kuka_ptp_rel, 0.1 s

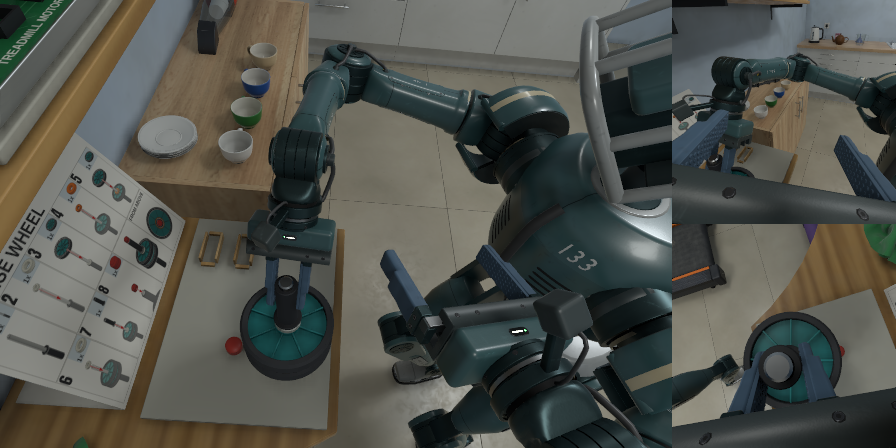R joints 99 31 -80 96 -80 74 -2, 492 -15 1079, 18 46 -87, 93 -36 0, 31. L joints 66 40 -17 122 -65 70 -19, 342 71 1266, 6 -97 -22, -97 -1 -23, 110. Torso joints 363. Base. Camera 527 253 1625, -20 -56 -80, -97 24 7

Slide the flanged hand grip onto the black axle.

R: PTP_REL {A1 -0.06, A2 0.04, A3 -0.02, A4 0.05, A5 -0.04, A6 -0.06, A7 0.00}
R: GRIP(0.3)
